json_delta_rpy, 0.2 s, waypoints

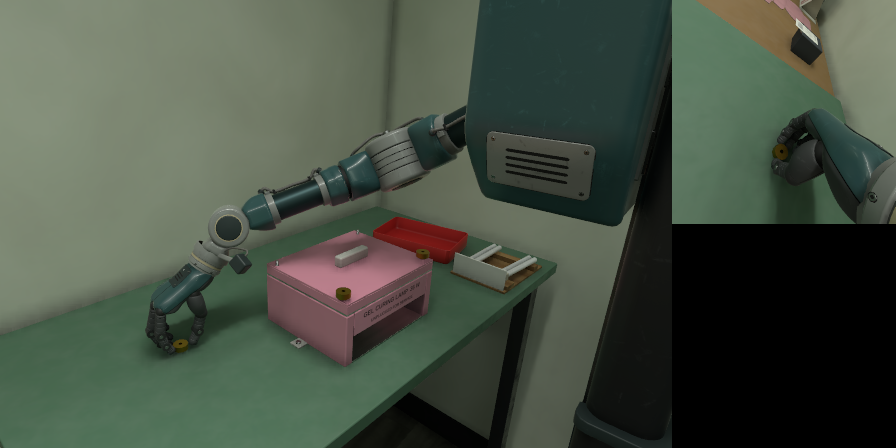R 543 223 819, 0 0 -100, 30 95 0, 24, tips 15 27 123, 21 66 125, 4 65 125, -13 61 121, -27 62 109. Camera -114 592 1322, 60 -71 -36, -76 -65 3

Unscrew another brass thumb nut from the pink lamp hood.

{"arm": {"position": {"x": -0.7, "y": -0.3, "z": 20.4}, "grip": 0.42, "thumb": {"thumb_x": 0.1, "thumb_y": -7.3, "thumb_z": 0.3}, "index": {"index_x": 0.0, "index_y": 9.0, "index_z": 0.0}, "middle": {"middle_x": 0.0, "middle_y": 10.0, "middle_z": 0.0}, "ring": {"ring_x": 0.0, "ring_y": 15.0, "ring_z": 0.0}, "little": {"little_x": -1.0, "little_y": 16.0, "little_z": 0.0}}}
